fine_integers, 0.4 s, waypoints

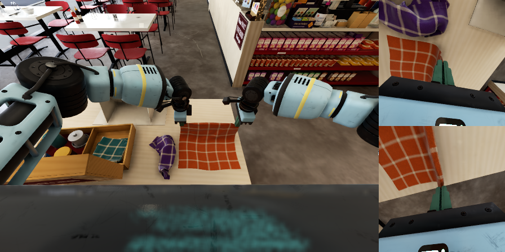R 520 -229 121, 10 1 -100, 100 -1 10, 2. L 524 35 121, 11 0 -99, 99 0 11, 2. Base. Head 0 52. Camera 106 0 624, 62 0 -78, 0 -100 0
51950,-22851,12072,21885,21638,1151,192,52429,3468,12105,21730,21631,1209,211,0,0,0,-24,8993

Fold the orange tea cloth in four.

47673,-22912,11682,21089,20855,2640,198,48215,3523,11841,20957,20846,2657,303,-1,0,0,-44,8994
